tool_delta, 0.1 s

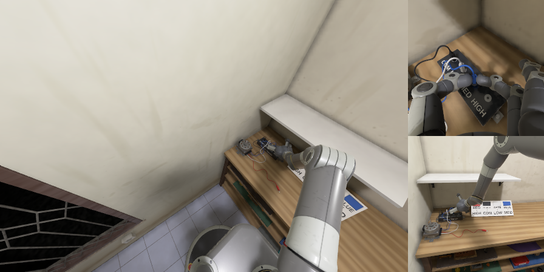R 558 880 595, 8 60 80, 99 8 -15, 6, tips 0 -19 158, 30 95 176, 0 10 161, -30 95 177. Base. Camera 954, 0 78 62, 100 0 0

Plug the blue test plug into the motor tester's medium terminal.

R497500502500500501494t500511494i500500500m500485491r500499500 B500500500
